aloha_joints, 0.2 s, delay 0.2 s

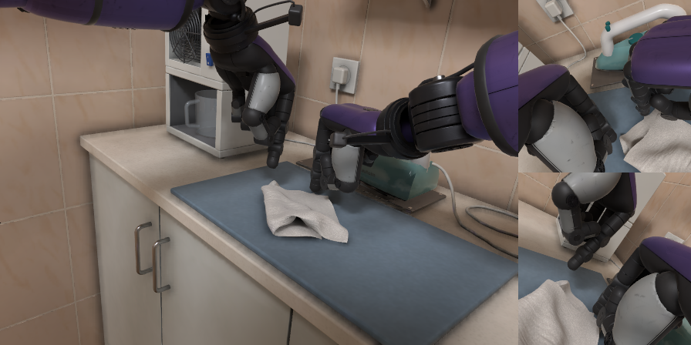R joints -59 133 45 98 19 -17 100, 966 -334 877, 36 22 -91, 87 26 41, 0, tips 37 77 141, 30 84 218, 11 76 130, -17 70 116, -39 68 105. L joints 102 -17 -96 27 -89 60 -151, 970 -233 922, -14 -9 -99, -93 35 10, 0, tips 36 -77 140, 30 -84 218, 11 -76 130, -18 -70 116, -39 -68 105. Torso joints 342. Camera 169 -256 1204, 93 5 -37, 8 -99 7
[1.784, -0.304, -1.672, 0.480, -1.547, 1.046, -2.641, 0.00, 0.036, -0.077, 0.140, 0.030, -0.084, 0.218, 0.011, -0.076, 0.130, -0.018, -0.070, 0.116, -0.039, -0.068, 0.105, -1.037, 2.314, 0.785, 1.714, 0.324, -0.294, 1.752, 0.00, 0.037, 0.077, 0.141, 0.030, 0.084, 0.218, 0.011, 0.076, 0.130, -0.017, 0.070, 0.116, -0.039, 0.068, 0.105, 0.342]

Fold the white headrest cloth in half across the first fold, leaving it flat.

[1.782, -0.310, -1.670, 0.466, -1.545, 1.047, -2.649, 0.00, 0.036, -0.077, 0.140, 0.030, -0.084, 0.218, 0.011, -0.076, 0.130, -0.018, -0.070, 0.116, -0.039, -0.068, 0.105, -0.872, 2.250, 0.673, 1.819, 0.393, -0.289, 1.705, 0.00, 0.037, 0.077, 0.140, 0.030, 0.085, 0.219, 0.011, 0.076, 0.130, -0.017, 0.070, 0.116, -0.039, 0.067, 0.104, 0.342]
